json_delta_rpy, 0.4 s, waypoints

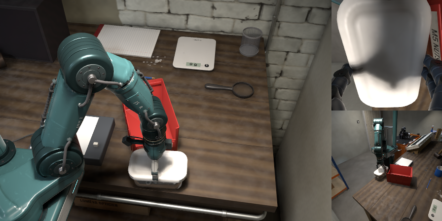R 345 254 81, 3 7 -100, -6 100 6, 91, tips 0 -53 123, 10 52 124, -10 52 124. Camera 460 -301 897, -11 68 -72, 99 15 -1

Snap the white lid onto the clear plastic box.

{"arm": {"position": {"x": 2.0, "y": 4.4, "z": -3.9}, "rotation": {"roll": -1.1, "pitch": 0.4, "yaw": 0.0}, "grip": 0.72, "thumb": {"thumb_x": 0.0, "thumb_y": 40.8, "thumb_z": -3.5}, "index": {"index_x": 0.0, "index_y": -33.5, "index_z": -1.0}, "middle": {"middle_x": 0.0, "middle_y": -32.6, "middle_z": -0.2}}}
